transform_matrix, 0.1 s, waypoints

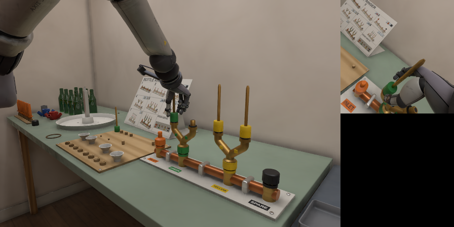R 506 -268 174, 3 26 -97, 100 0 3, 38, tips 13 13 105, 20 64 105, 5 64 105, -8 34 55. Base. Camera -16 -775 318, 69 70 -20, 71 -71 -1
matrix: -0.003 1.000 0.029 0.506 0.966 -0.005 0.258 -0.268 0.258 0.028 -0.966 0.174; gripper: 0.038; thumb: 0.013 0.013 0.105; index: 0.020 0.064 0.105; middle: 0.005 0.064 0.105; ring: -0.008 0.034 0.055
base: 0.000 0.000 0.000

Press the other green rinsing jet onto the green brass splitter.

matrix: -0.002 1.000 0.030 0.506 0.966 -0.006 0.257 -0.292 0.257 0.030 -0.966 0.204; gripper: 0.039; thumb: 0.013 0.013 0.104; index: 0.019 0.064 0.105; middle: 0.005 0.065 0.105; ring: -0.008 0.034 0.054
base: 0.000 0.001 0.000
